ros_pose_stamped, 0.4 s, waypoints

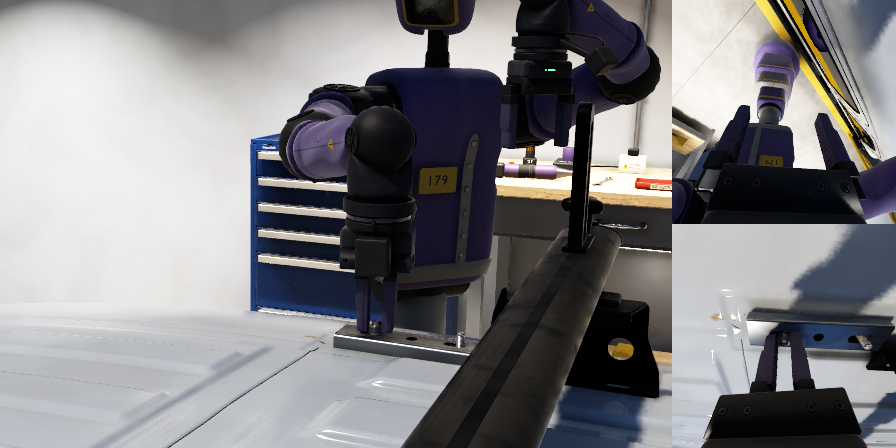R 465 -313 1032, 0 0 -100, 57 82 0, 13. L 327 -30 1191, 0 0 -100, 0 -100 0, 68. Camera 1215 -697 1295, -89 40 -20, 41 91 2
right_pose: {position: {x: 0.4646, y: -0.3132, z: 1.0318}, orientation: {x: 0.300, y: 0.954, z: 0.000, w: 0.000}}
right_gripper: {position: 0.0132}
left_pose: {position: {x: 0.3270, y: -0.0304, z: 1.1911}, orientation: {x: -1.000, y: -0.001, z: 0.001, w: 0.001}}
left_gripper: {position: 0.0680}

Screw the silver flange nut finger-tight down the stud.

right_pose: {position: {x: 0.4647, y: -0.3130, z: 1.0319}, orientation: {x: 0.303, y: 0.953, z: 0.000, w: -0.001}}
right_gripper: {position: 0.0102}
left_pose: {position: {x: 0.3270, y: -0.0305, z: 1.1910}, orientation: {x: -1.000, y: -0.001, z: 0.001, w: 0.002}}
